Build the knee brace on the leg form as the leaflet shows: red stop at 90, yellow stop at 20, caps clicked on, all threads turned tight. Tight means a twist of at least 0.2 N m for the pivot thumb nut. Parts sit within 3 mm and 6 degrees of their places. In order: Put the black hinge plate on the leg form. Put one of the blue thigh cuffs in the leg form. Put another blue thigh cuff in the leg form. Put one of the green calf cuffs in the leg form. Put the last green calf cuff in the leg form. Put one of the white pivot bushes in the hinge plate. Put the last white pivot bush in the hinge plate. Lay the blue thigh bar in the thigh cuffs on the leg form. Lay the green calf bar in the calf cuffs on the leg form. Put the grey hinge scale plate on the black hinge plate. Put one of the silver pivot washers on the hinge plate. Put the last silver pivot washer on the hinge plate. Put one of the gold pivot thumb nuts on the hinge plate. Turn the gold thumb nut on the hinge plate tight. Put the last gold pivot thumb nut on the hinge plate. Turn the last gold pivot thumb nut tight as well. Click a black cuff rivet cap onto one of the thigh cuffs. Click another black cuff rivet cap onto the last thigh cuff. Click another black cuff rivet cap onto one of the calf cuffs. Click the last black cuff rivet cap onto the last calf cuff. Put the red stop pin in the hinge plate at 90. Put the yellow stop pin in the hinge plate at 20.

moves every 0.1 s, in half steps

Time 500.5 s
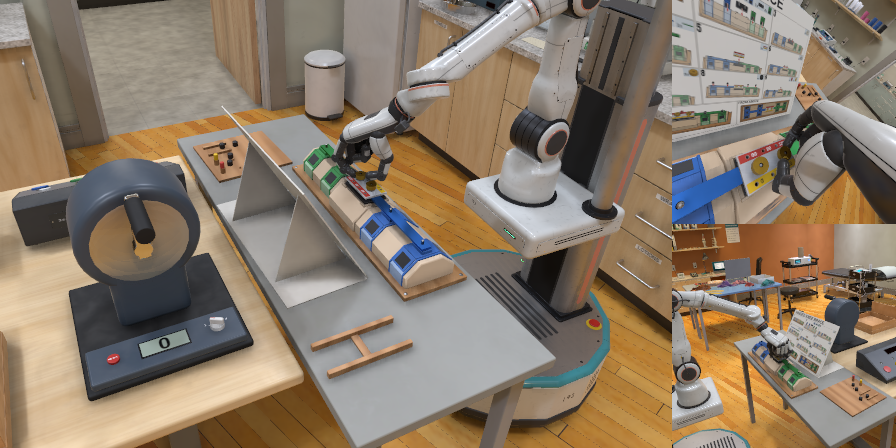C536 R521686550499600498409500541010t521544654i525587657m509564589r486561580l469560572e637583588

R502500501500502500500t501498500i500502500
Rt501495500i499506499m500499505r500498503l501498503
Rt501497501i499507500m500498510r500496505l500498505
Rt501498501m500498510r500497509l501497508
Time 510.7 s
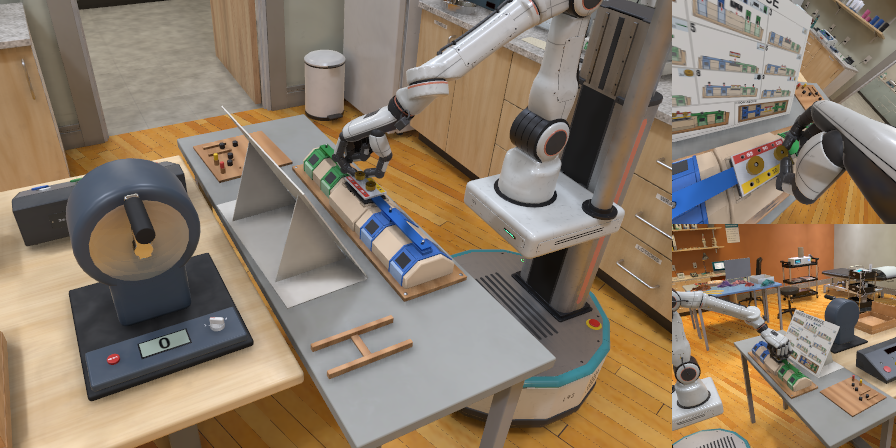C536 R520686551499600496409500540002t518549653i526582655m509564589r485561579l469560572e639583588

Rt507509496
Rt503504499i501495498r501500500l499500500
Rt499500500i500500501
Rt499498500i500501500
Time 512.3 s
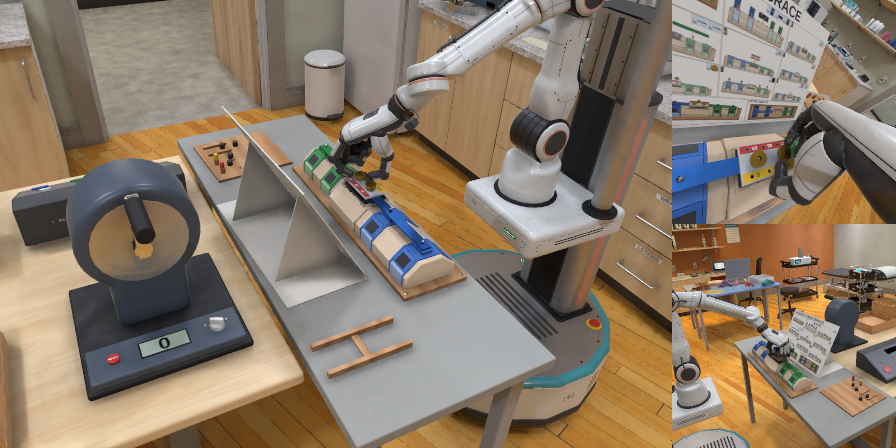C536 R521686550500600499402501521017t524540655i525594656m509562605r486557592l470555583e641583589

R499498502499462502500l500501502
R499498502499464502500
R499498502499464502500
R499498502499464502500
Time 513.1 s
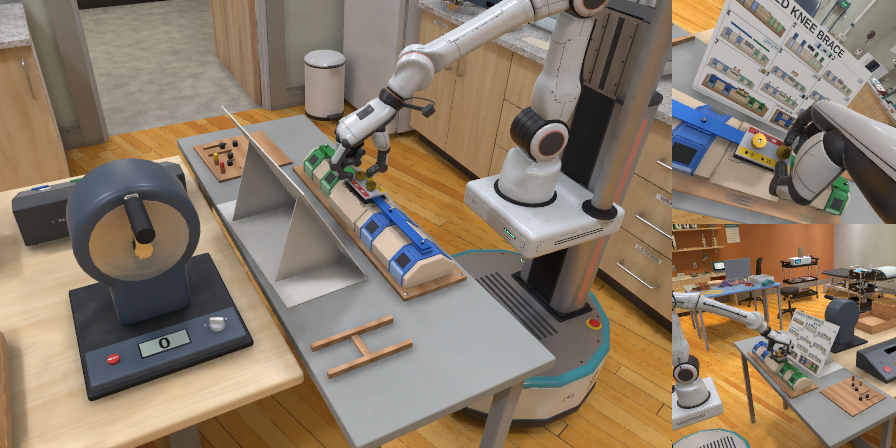C536 R520686550501600500406501465017t524540655i525594656m509562605r486557593l470556585e642583589

R498500499499464502500
R500500500498464499500
R500500500498466499500
R498498499498464499500
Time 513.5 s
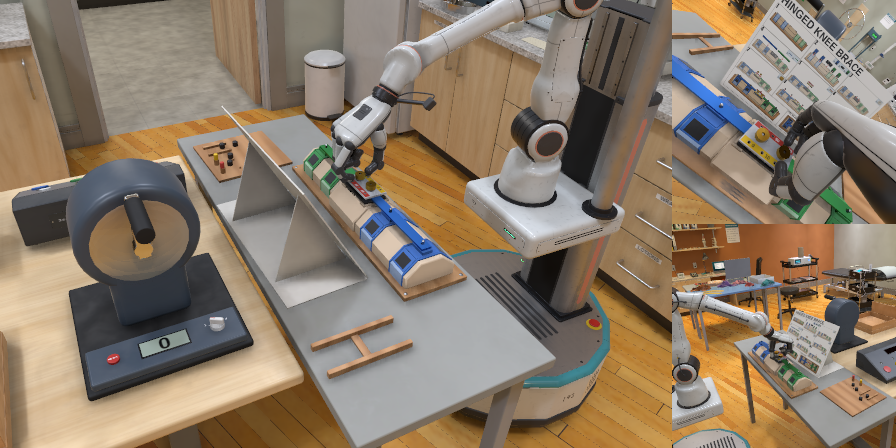C536 R520686549500600500419500441017t524540655i525594656m509562605r486557593l470556585e638583588

R500500500498464499500
R498500499498464499500
R500500500498464499500
R500500500498464499500
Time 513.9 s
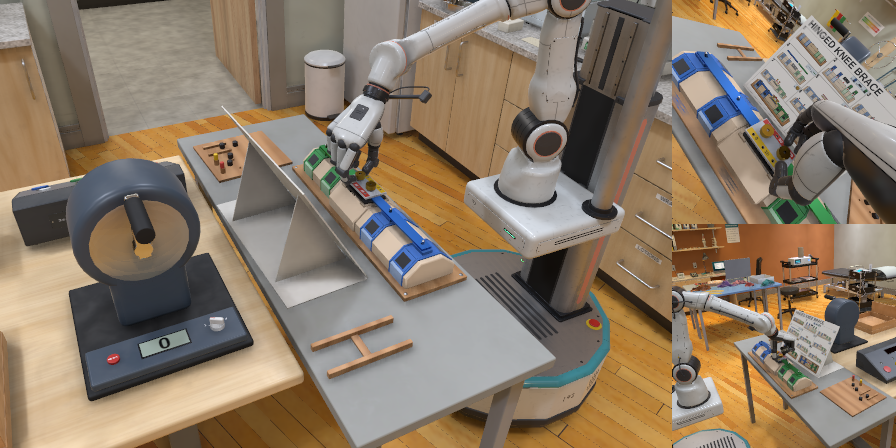C536 R520686549500600500436500423017t524540655i525594656m509562605r486557593l470556585e631583587

R500500500498464499500
R500500500501464498500
R500500500501464498500
R501500498500464497500
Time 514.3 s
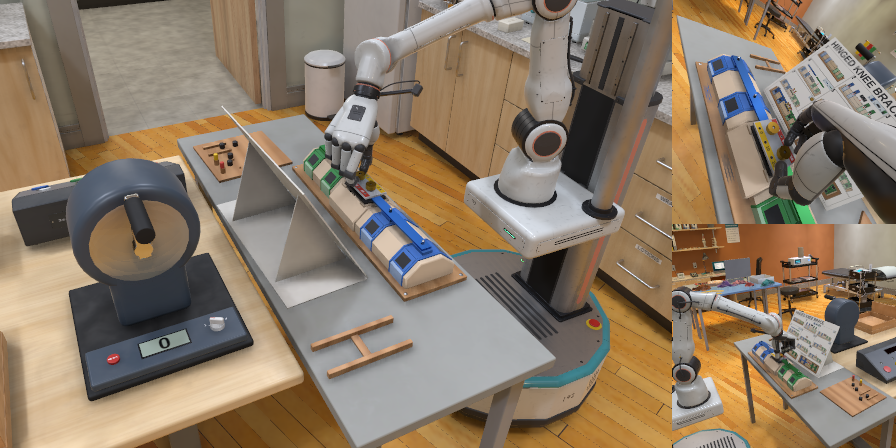C536 R519686549500600500463500407017t524540655i525594656m509562605r486557593l470556585e623584587

R501500498500464497500
R500500500501474498500
hold
hold
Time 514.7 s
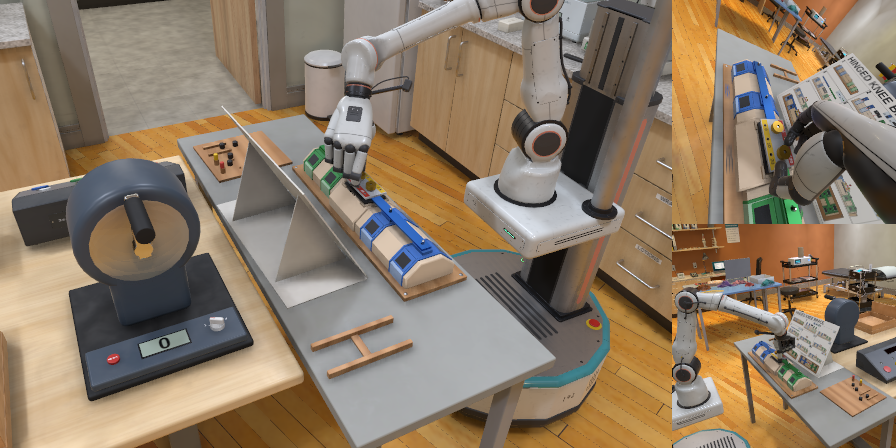C536 R519686548501600501481501402017t524540655i525594656m509562605r486557593l470556585e616585587

R503498500498500499500
Rt500505500i500496501
hold
Ri500495500
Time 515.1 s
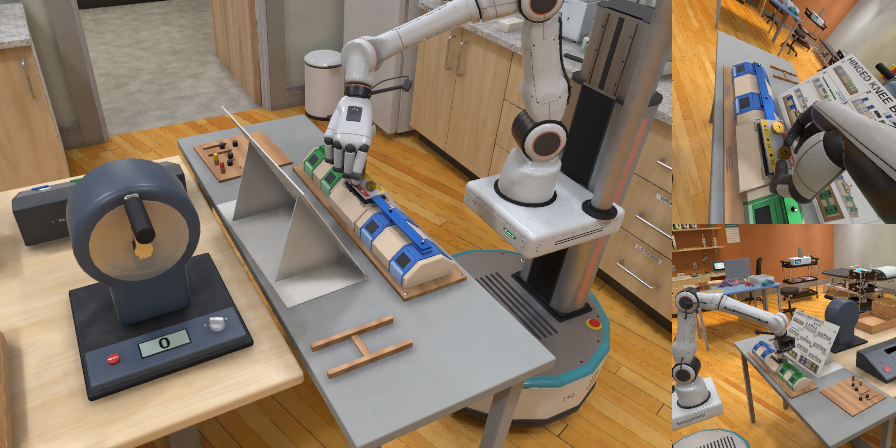C536 R519686548501600500482500402012t524543655i525591657m509562605r486557593l470556585e616585587

Rt500502500i500494500
Rt500497500
Ri500498500
Rt501504498i501495497m500500498r500501499l501500498
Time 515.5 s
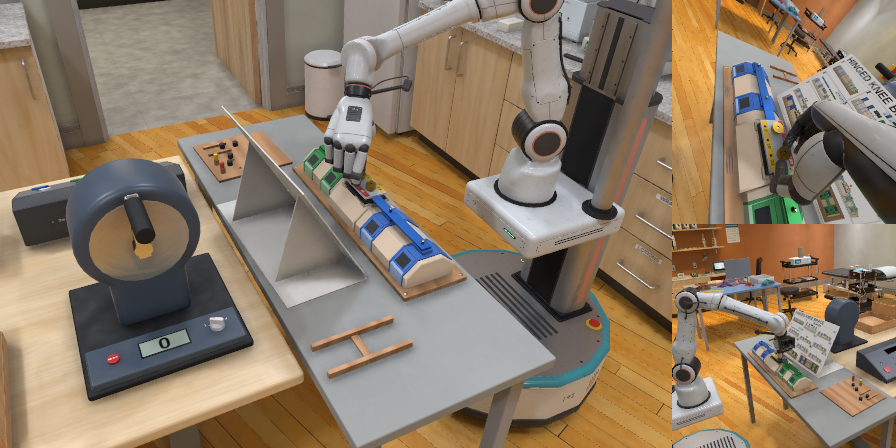C536 R519686548501600500481500402011t524542655i525587657m509561605r486557593l470556585e616585587

Rt501512495i502490494m500500495r500500496l501500496
Rt502515494i503486493r500500496
Rt501513495m500500495r500500496l501501496
Rt501514495i502486494m500500496r500500496l501501496
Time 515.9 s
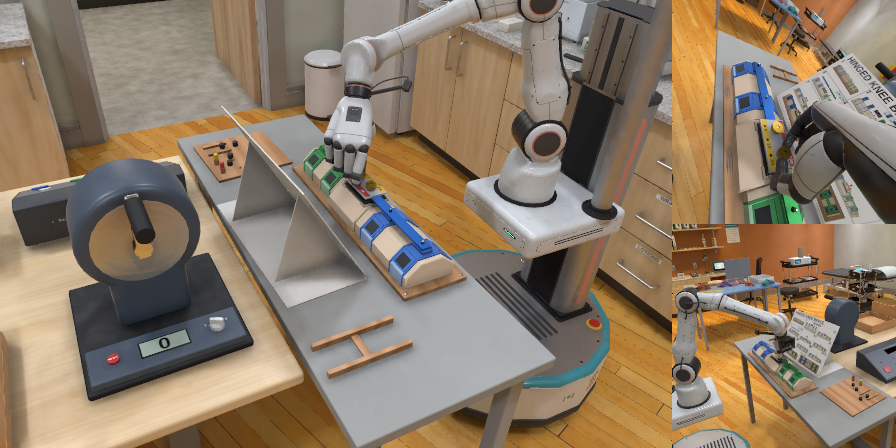C536 R519686548501600500481500402007t525545654i526585656m509562599r486557588l470556580e616585587

Rm500500496r500501496
Rm500500496r500501496l500501497
Rm500500496r500501496l500501497
Rm500500496r499501496l500501497
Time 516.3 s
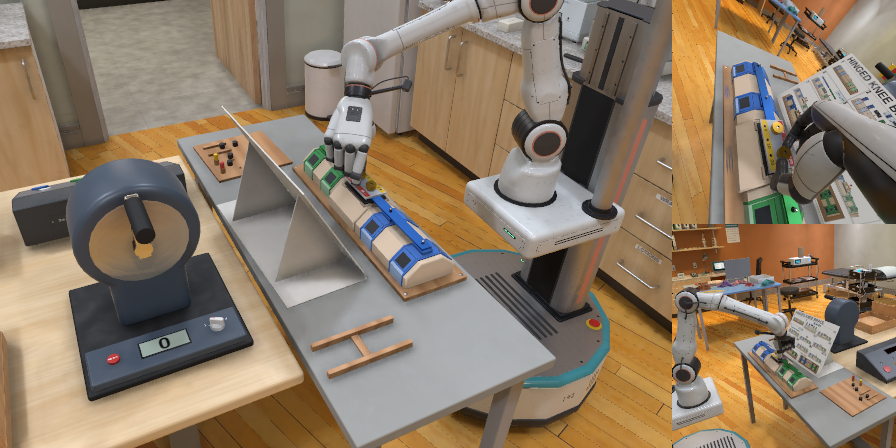C536 R519686548501600500481500402007t525545654i525585656m509562594r486558584l470558576e616585587

R502500501500510500500m500501496r499501497l500501497
R500500503500524500500
R502500504500534500500m500502498r500502498l500501498
R502500504500536500500
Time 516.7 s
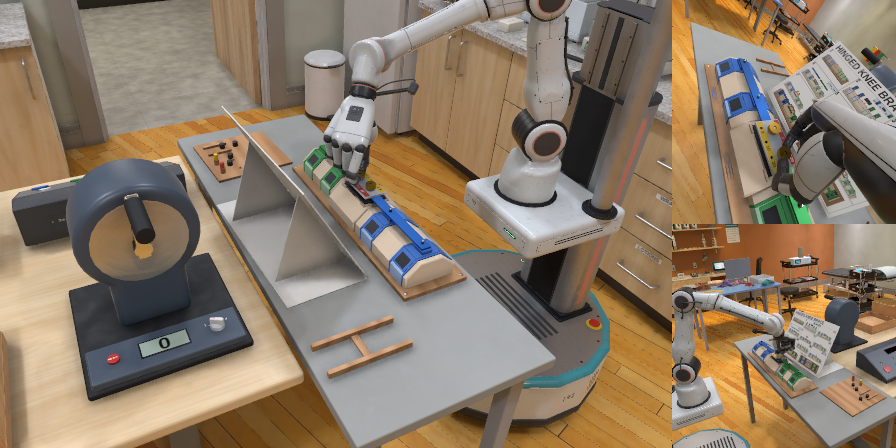C536 R520686549502600500463500407007t522546654i525585656m509564589r486559580l469559572e621584587

R500500503500536503500
R500500503500536503500r499502499
R502500504500538500500
R502500504500538500500
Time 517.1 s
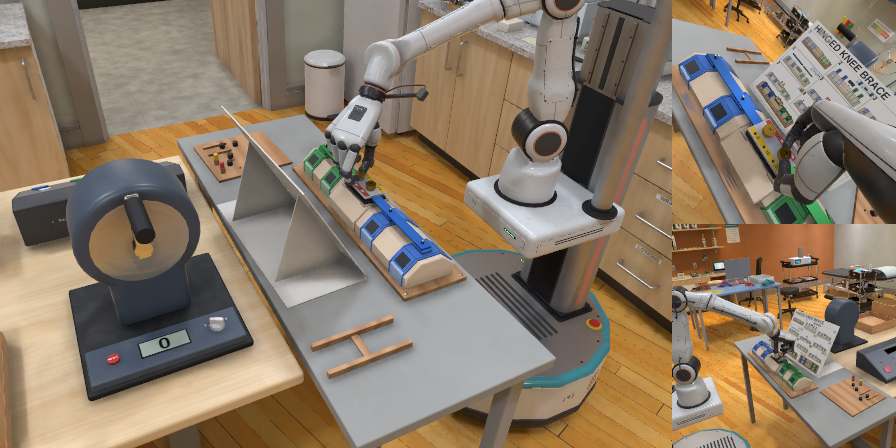C536 R520686549502600499439501421007t519546654i525585656m509564589r485561579l469559572e629583587

R502498504500538503500
R502500504500538503500t508513495i502487494
R504500501500530500500t507514494i502486494
R506498499500520500500
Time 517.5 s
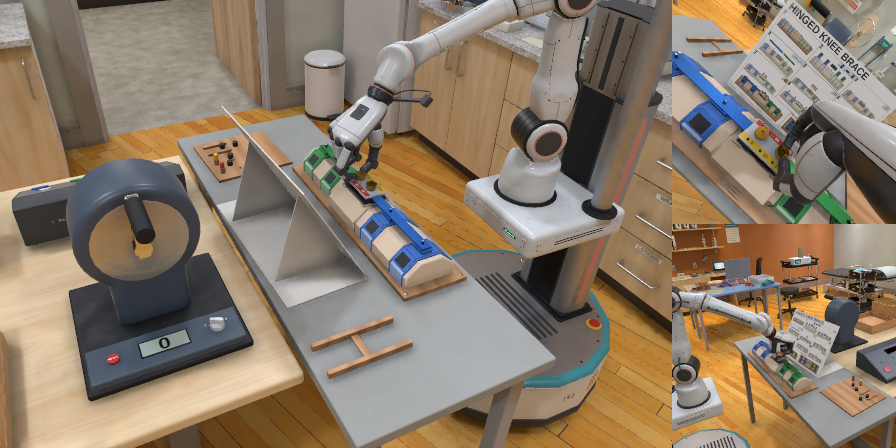C536 R519686550502600499422500438005t521547653i526583656m509564589r485561579l469559572e635583588

R506500499502514501500
R507500497502512501500
R507498497500512500500
R505500496500512500500
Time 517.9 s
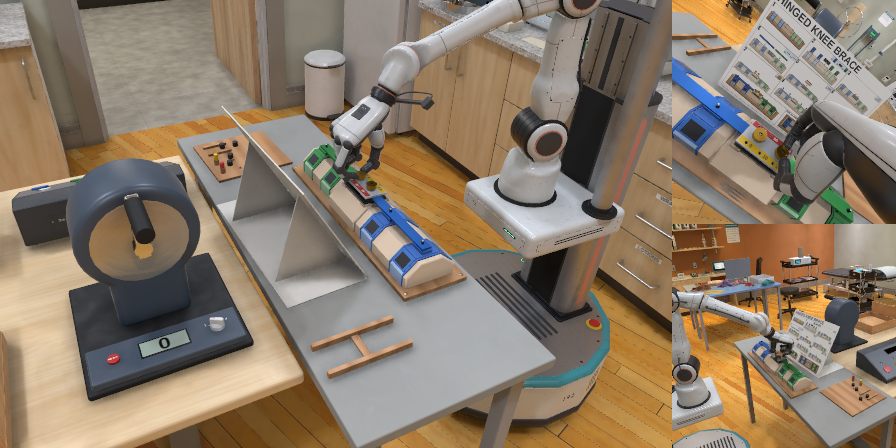C536 R519686550501600498416500446005t521547653i526583656m509564589r485561579l469559572e638583588

R507500497502518501500
R507500497500528500500t508514494i502488494
R508500496500530500500
R508500496503522500500
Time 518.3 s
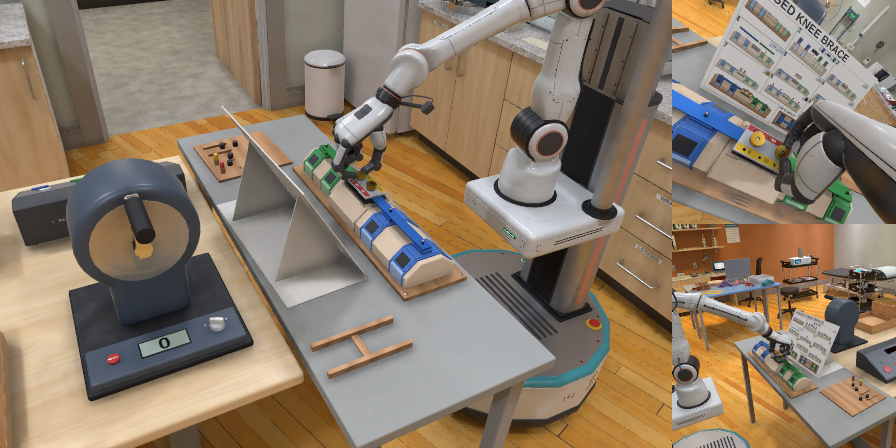C536 R519686550501600498408500462004t519548653i526583656m509564589r485561579l469559572e641583589

R506500495503514500500
R506500495500512500500
R501498498500500500500t511514495
hold
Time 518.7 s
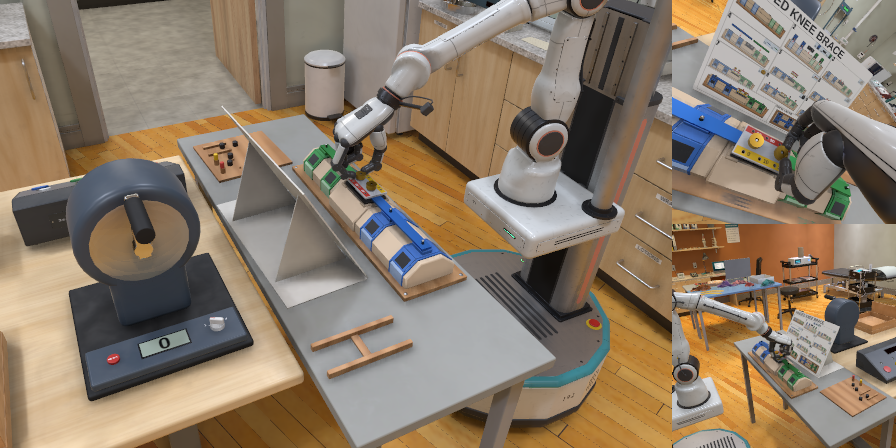C536 R519686551501600498407500464004t520548654i526582656m509564589r485561579l469559572e641583589

hold
R506500495
hold
R501498498500500500500t510513494i502489495
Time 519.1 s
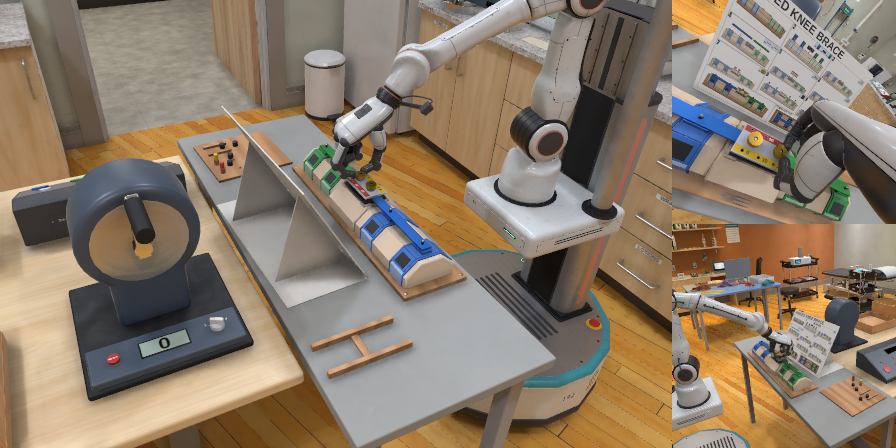C536 R519686551500600498407500464003t522549654i526582656m509564589r485561579l469559572e641583589

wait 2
R505500493
hold
Rt504506498i501495498
Rt500501500i500499500
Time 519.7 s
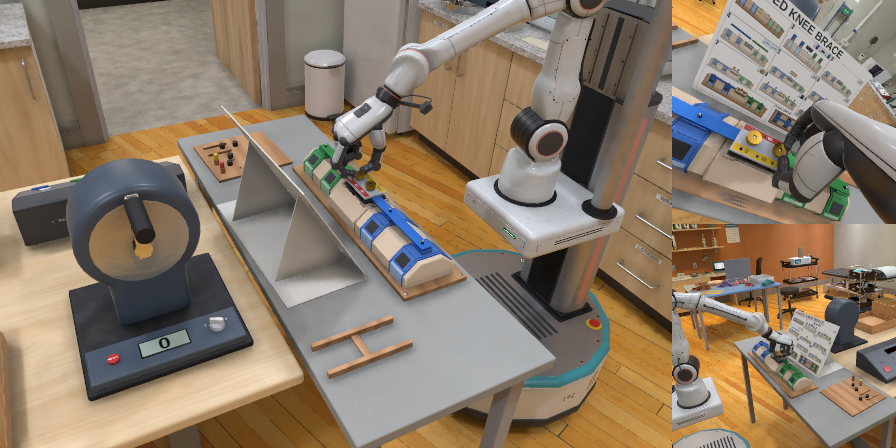C536 R518686551500600497407499464002t524549653i526581656m509564589r485561579l469559572e641583589

Rt500499500i500501500
Rt501499499i500501499
Rt502498499i500502499r501500500l499500500
Rt502498500
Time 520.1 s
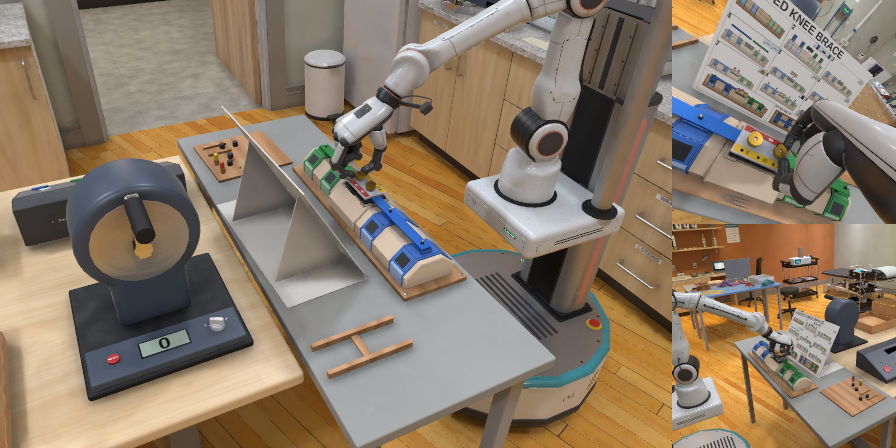C536 R519686551500600498407499464006t522546653i526584656m509564589r486561579l468559572e641583589

Rt502492501i499509500m500499505r500499502l500499502
Rt502491501i498511500m500498510r500497509l502496505
Rt502492501i499508501m500498511r499499507l502498505
Rt501500501i500502501m500500508r500499504l501498508
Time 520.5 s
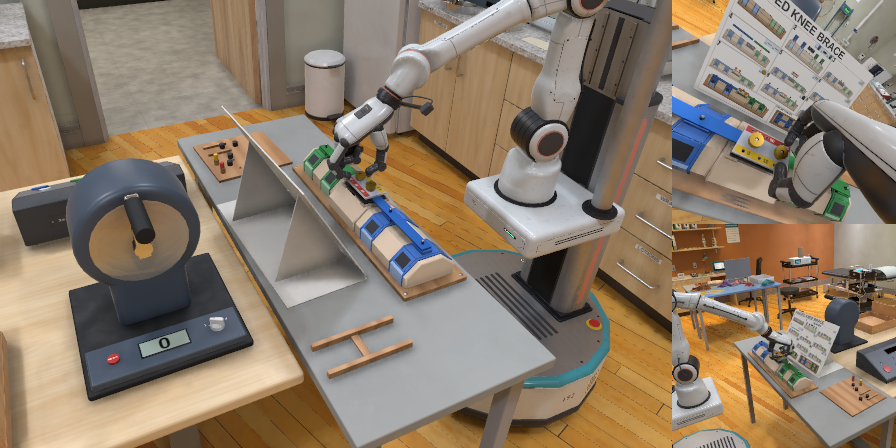C536 R519686550500600498407500464020t525536655i524595656m509562600r486559587l469556577e641583589

Rt500503500m500500506r500500503l501499506
Ri500499500l501499505
Rr500500503
Rr500500503l500500502
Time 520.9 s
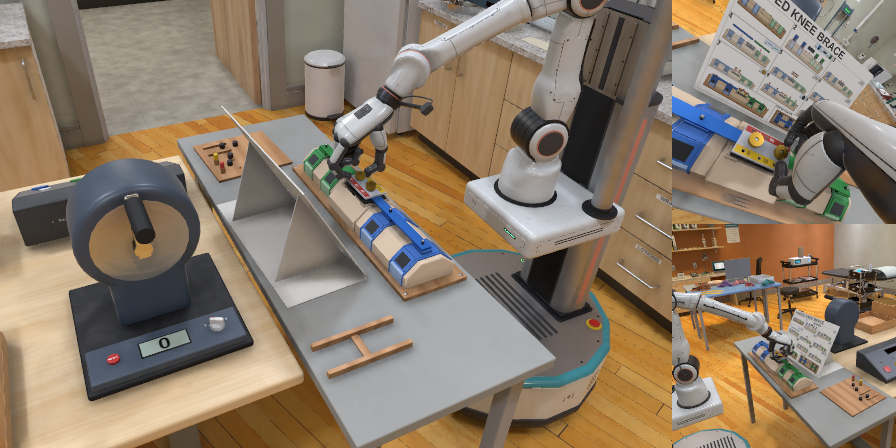C536 R519686550501600498407500464017t524540654i524594656m509562605r486558590l470555583e641583589

Rm500500501r500500503
R502498497500494500500r500499502
R508498489503482500500r500499502
R509498487504470498500
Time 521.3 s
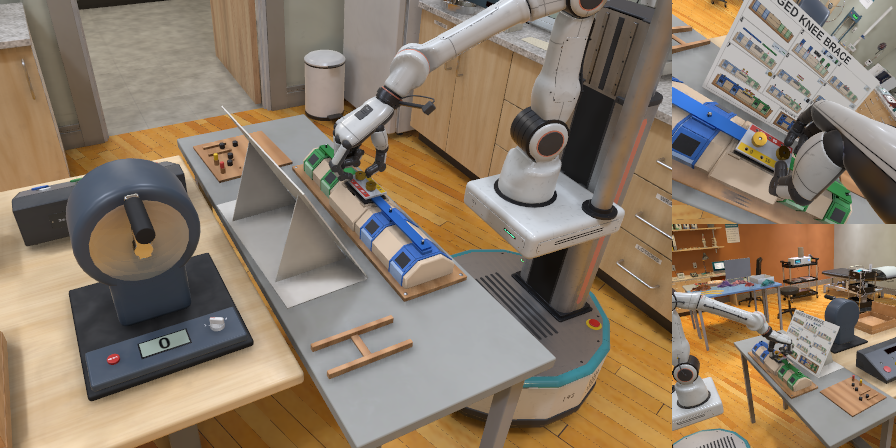C536 R520686549501600500410501456016t524540654i524594656m509561605r486557593l469555584e641583589

R506500492501466498500
R501500498500466500500
R499500502498468499500
R499498502498466499500
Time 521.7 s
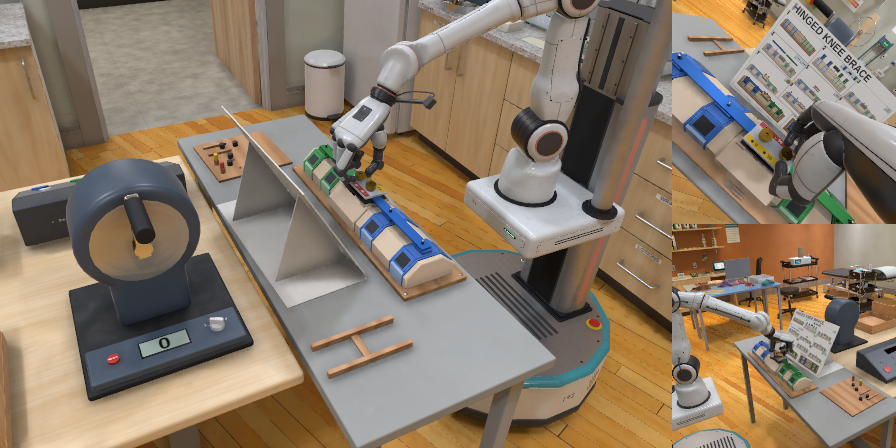C536 R520686548501600501423501437016t524540654i524594656m509561605r486557594l469555584e637583588

R497498500498466499500
R498498499498468499500
R500500500498468499500
R500500500500468500500
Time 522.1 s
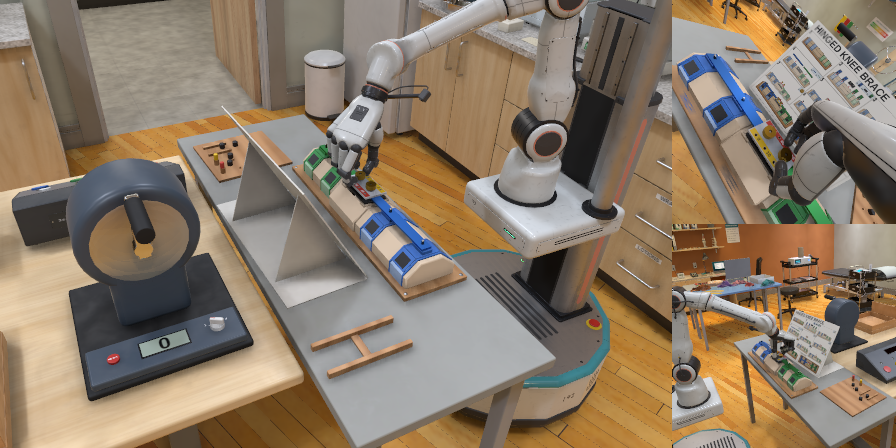C536 R520686548501600500441501419016t524540654i524594656m509561605r486557594l469555584e630583587

R500500500500466500500
R500500500500466497500
R500500500500468497500
R500500500500468497500
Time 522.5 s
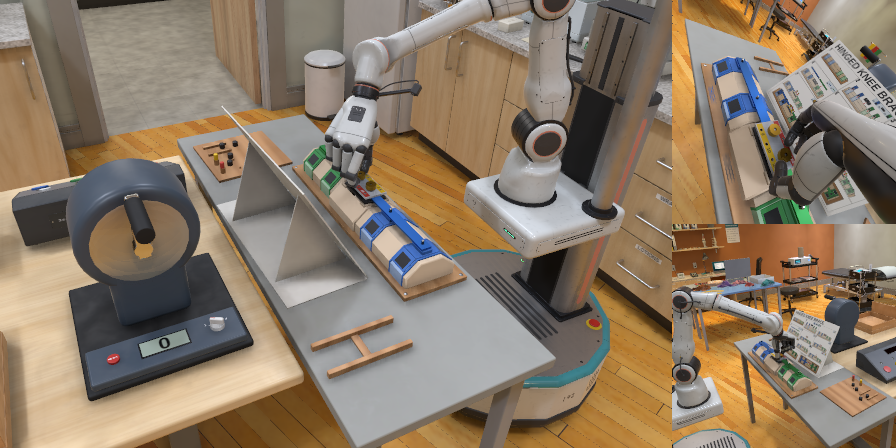C536 R520686548501600501463501407016t524540654i524594656m509561605r486557594l469555584e623584587

R501500498500468497500
R500500500500474500500
R502500501500486500500
hold
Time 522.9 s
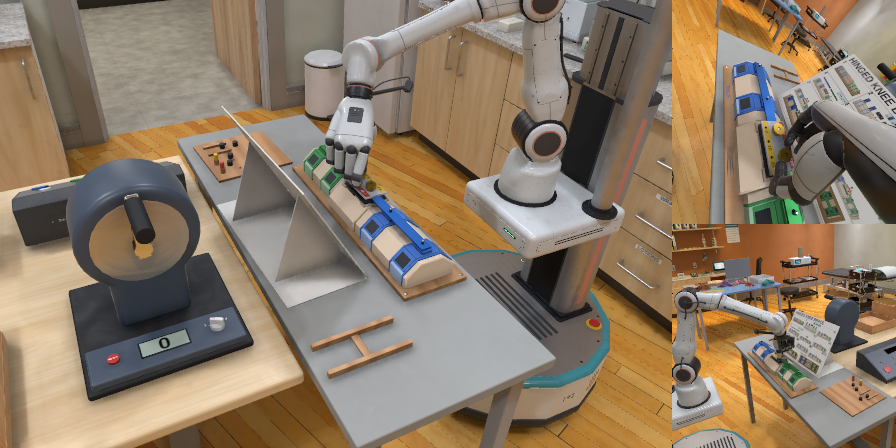C536 R520686547501600501482501402016t524540654i524594656m509561605r486557594l469555584e617585587

hold
Rt500504500i501495500
hold
Rt500504500i500495500
Rt500498500i500495500
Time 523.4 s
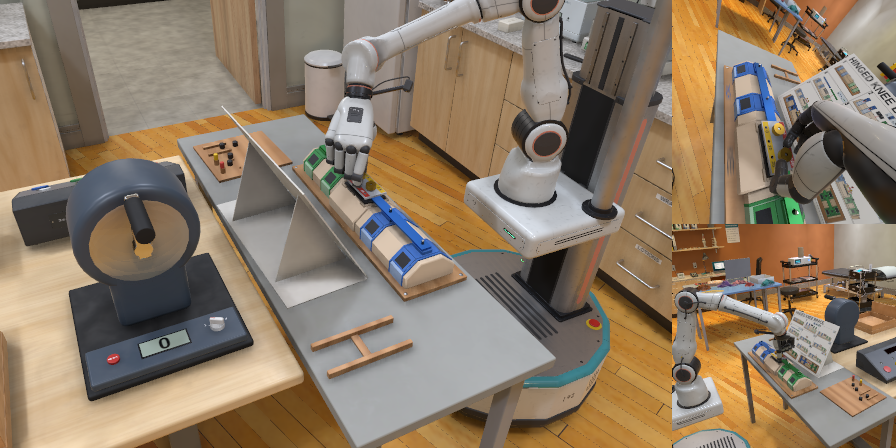C536 R520686548501600501481501402011t524542655i525589656m509561605r486557594l469555584e617585587

Ri500495500
Ri501495500
Ri501495500
Rt500504499i500498499
Rt501510497i501494496m500500496r500500497l501501497
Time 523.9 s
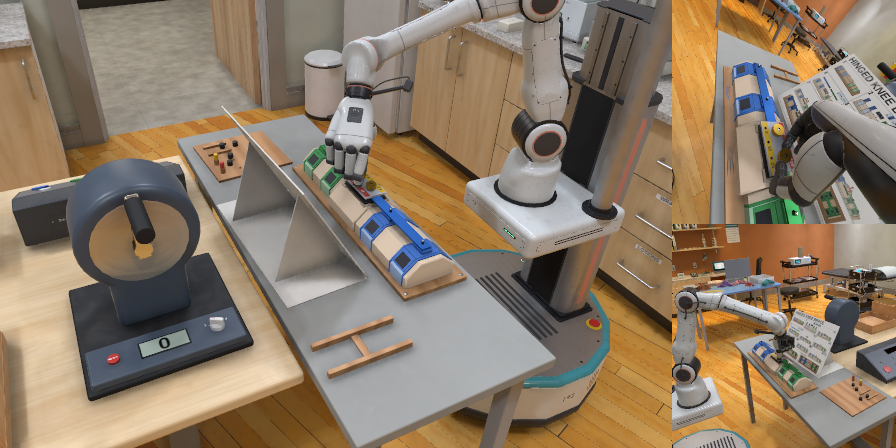C536 R520686547502600501481501402011t524540655i526584657m509561605r486557594l469555584e617585587

Rt501515495i502489494m500499495r500500496l501501496
Rt501515494i502487493m500500495r500500496
Rt501516494i502486493m500500495r500500496l501501496
Rt501515495m500500495r500500496
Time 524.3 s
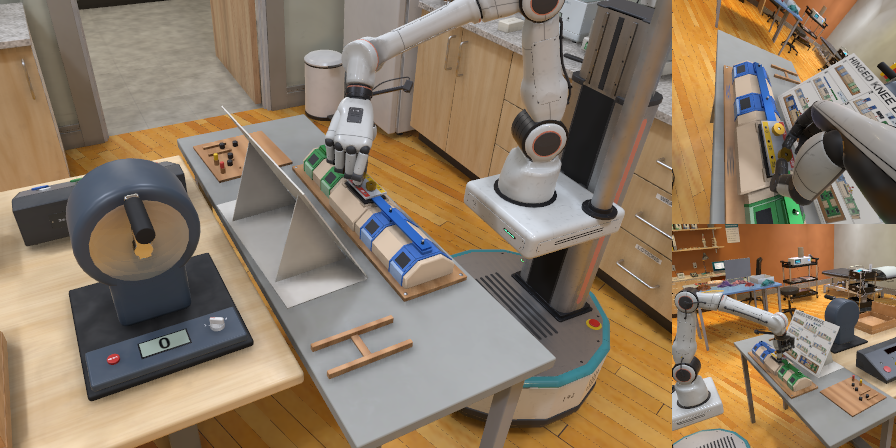C536 R520686548501600501481501402007t525544654i525583656m509561599r486557589l470556580e617585587

Rm500500496r500501496l501501497
Rm500500496r499501496l500501497
R500498500500508500500t501515494m500500496r499501496l500501497
R502500501500522500500m500500496r499501496l500501497
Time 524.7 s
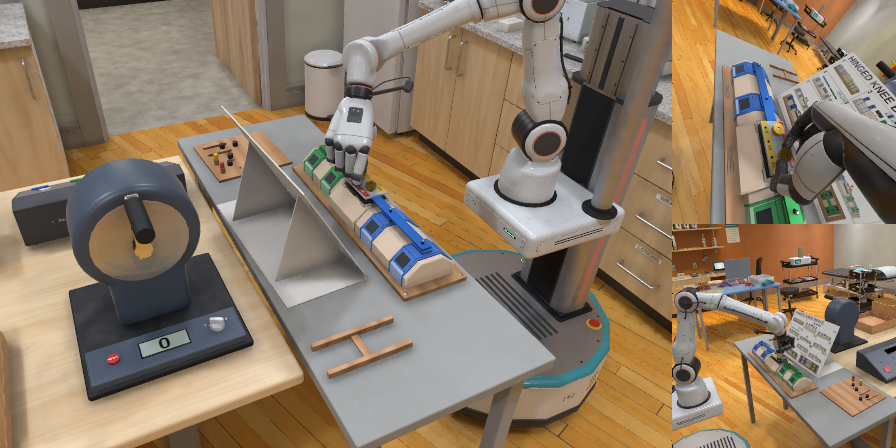C536 R520686548502600501479501402007t524544654i525583656m509561593r486558583l470558575e617585587

R502500501500532500500
R500500503500536500500m500502498r500502498l500501498
R500500503499536502500
R500500503500536503500
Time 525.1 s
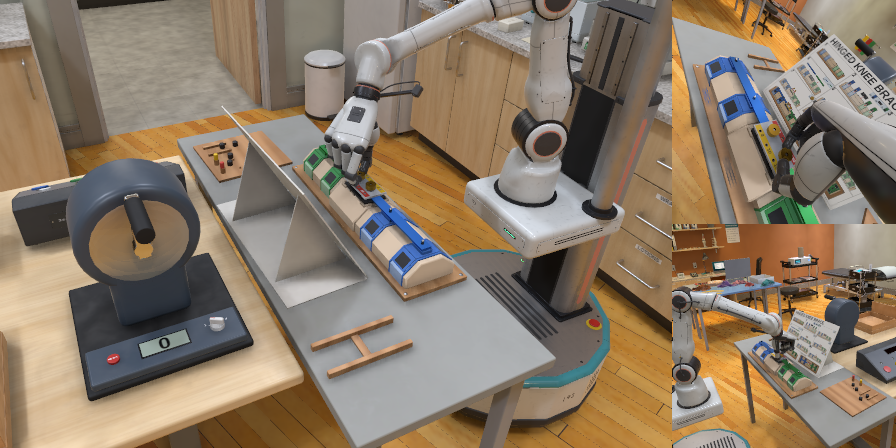C536 R520686548502600500455501411007t521544654i526583656m509563590r486560580l469559573e625583587

R502500504500536503500t505515495m500501499r499502499
R502500504502538501500
R500498503500538500500
R502500501500536503500
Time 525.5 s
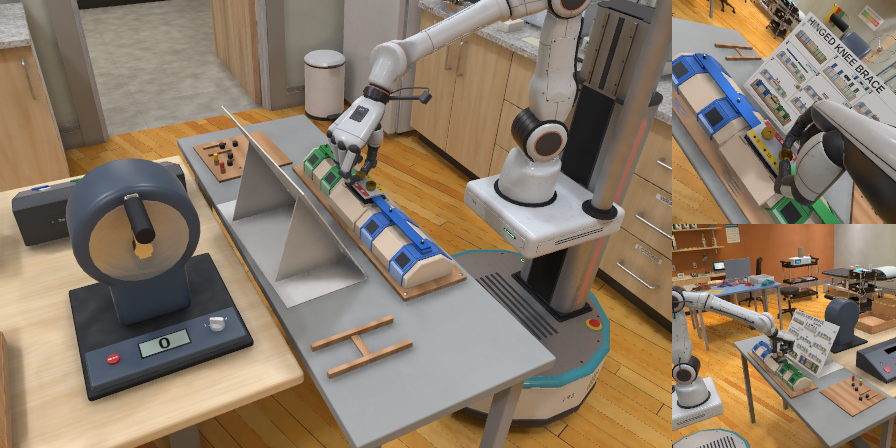C536 R520686548503600500432502427008t518544654i526583656m509564589r485561580l469559572e632583587

R503500502500532503500t509515494i502487494r500500499
R503500502502524501500
R502500501500516500500
R502500501500514500500
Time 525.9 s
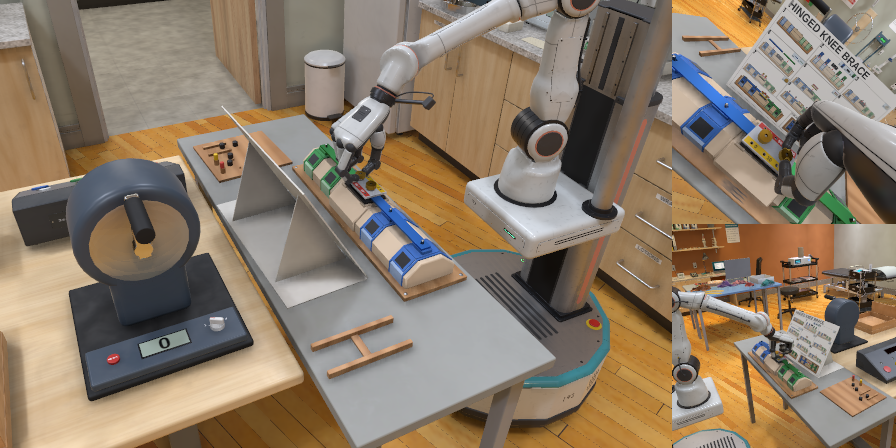C536 R520686548502600500420501440008t518544654i526583656m509564589r485561579l469559572e637583588

R502500501500498500500t511515494i502488495
hold
hold
hold
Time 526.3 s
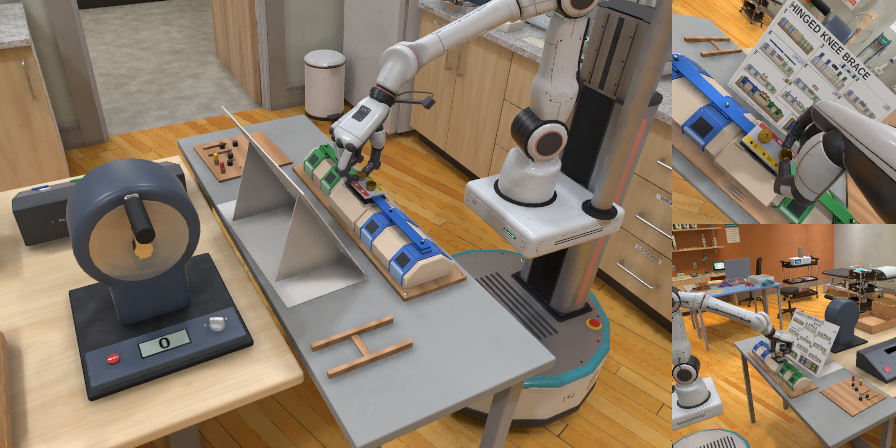C536 R520686548502600500421501438008t519544654i526583656m509564589r485561579l469559572e636583588

hold
Rt507510496i501492497
Rt502502499i501498499
Rt500499500i500501500
R502500501t501499500i500501500
Rt500498500i499502500
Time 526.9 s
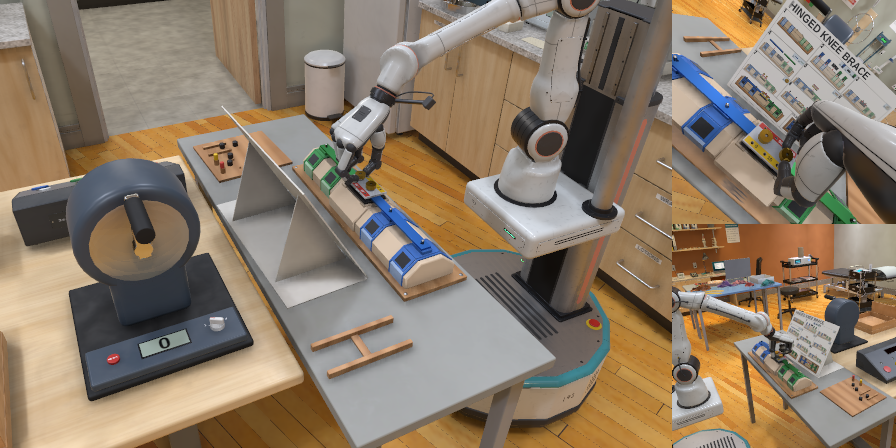C536 R520686548502600500421501439011t518542654i526585656m509564589r485561579l469559572e637583588

Rt500498500i499502500
Rt502494500i499508500m500499504r500499502l500499502
Rt504496500i499509500m500498509r501495505l501496504
Rt504500500i499509500m500497511r500499507l500499506
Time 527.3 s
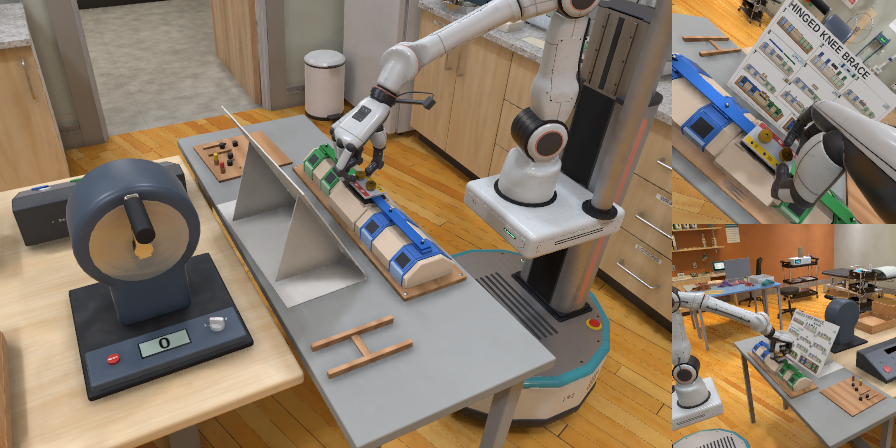C536 R520686548502600500421501439019t521537654i524593656m509562596r486558583l469556575e637583588

Rt503502500m500499510r500499505l501499504
Rt502502500i499503501m499500507l500501505
Rr500500503
Ri500500501r500500503l501500502
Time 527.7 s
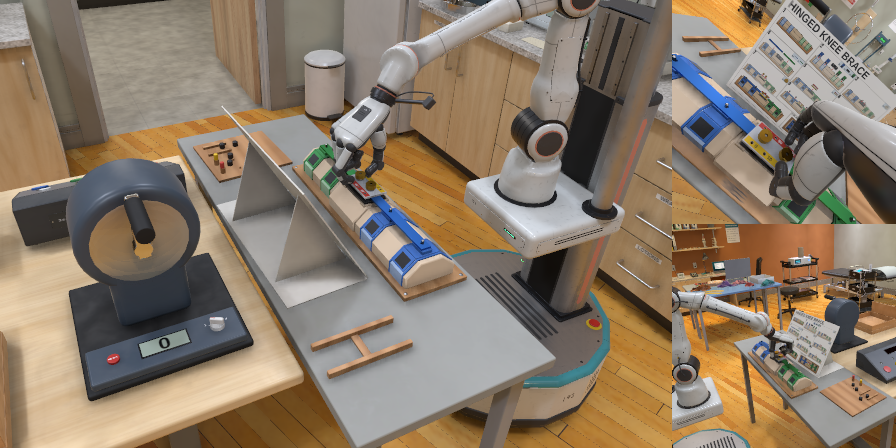C536 R520686548502600500421501439018t524539654i524597656m508561605r486558588l469557581e637583588

Rr500500503l501500502
Ri500499501r500500503
R498494503t500503500i500497500m500501501r500499504l501498503
R491480509t500504500i500495500
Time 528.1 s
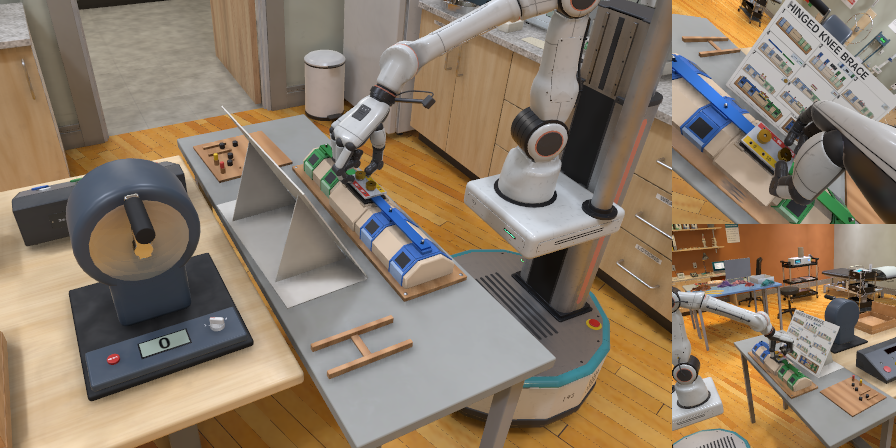C536 R520685549502600500421501439016t524541654i524595657m508562605r486557593l470556584e637583588

R480468518i501495500
R458470534500504500500t500497500i501495500
R439482550500510500500t500499500i500498499
R427492561500514500500t501498500i500499500
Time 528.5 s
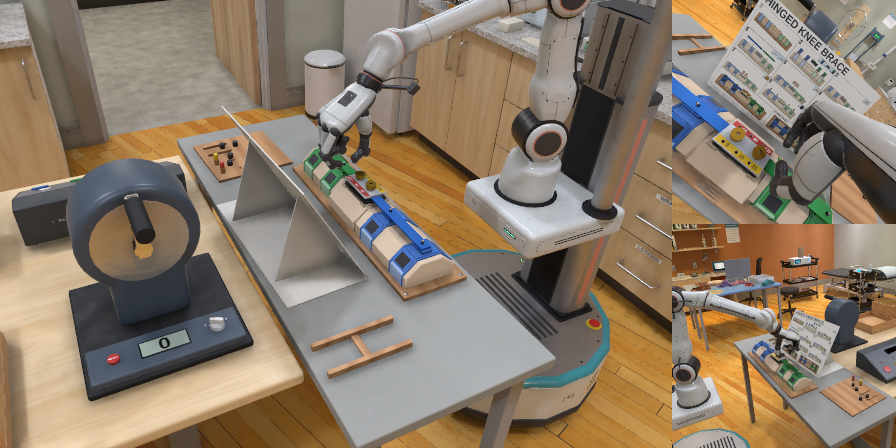C536 R510680557502600499418501443014t524541654i525590656m508562605r486557594l470555585e632583587

R418496567502516501500t501505500i500498500
R417498568502518501500t501505499i501495499m500500499r500500499l500501499
R417498568502518501500t500501500i500499500l500500499
R417498568502518504500t499500500i500499500m500500501r499500500
